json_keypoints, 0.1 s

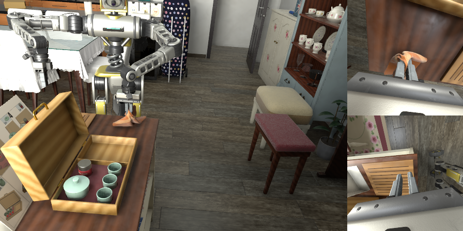R 351 -331 182, 10 0 -99, -99 0 -10, 16. L 494 108 92, 0 -1 -100, -12 -99 1, 6. Base. Camera 1645 204 726, -87 10 -48, 8 100 6
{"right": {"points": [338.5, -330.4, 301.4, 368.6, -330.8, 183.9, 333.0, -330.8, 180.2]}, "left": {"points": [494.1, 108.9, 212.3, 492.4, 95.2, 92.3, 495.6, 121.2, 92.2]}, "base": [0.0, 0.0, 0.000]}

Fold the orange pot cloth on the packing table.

{"right": {"points": [338.7, -330.3, 301.4, 368.8, -330.8, 183.8, 333.1, -330.7, 180.2]}, "left": {"points": [511.4, 126.8, 205.2, 509.8, 113.3, 85.3, 512.9, 138.7, 85.2]}}
